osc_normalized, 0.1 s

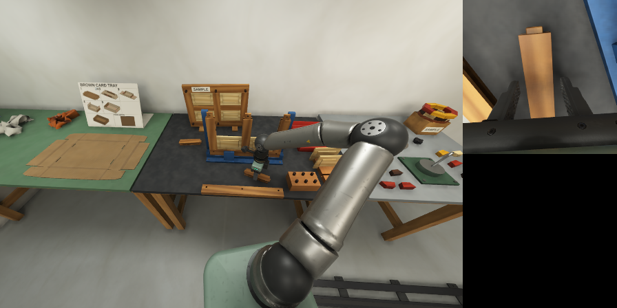R 471 -76 29, 0 0 -100, 83 -56 0, 54. Base. Head -9 47. Camera 11 137 705, 67 -11 -73, -16 -99 0

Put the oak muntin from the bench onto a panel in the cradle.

[0.000, 0.000, 0.000, 0.000, 0.000, 0.000, 0.75, 0.000, 0.000, 0.000, 0.000, 0.000]
